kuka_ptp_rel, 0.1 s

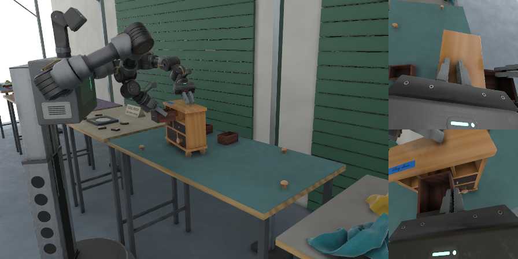R joints 117 -8 -118 130 -68 -44 25, 485 20 218, 70 31 -64, 40 -91 0, 5. L joints 96 39 -96 97 -36 13 -95, 621 89 257, 25 -73 -63, -95 -32 -1, 18. Torso joints 785. Base. Camera 528 -1537 574, 6 96 -27, 100 -8 -3

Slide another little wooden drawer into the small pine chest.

R: PTP_REL {A1 -0.15, A2 0.35, A3 -0.03, A4 0.00, A5 0.19, A6 -0.14, A7 -0.41}
R: GRIP(0.4)
L: PTP_REL {A1 0.00, A2 -0.25, A3 -0.03, A4 -0.25, A5 -0.04, A6 0.03, A7 0.01}
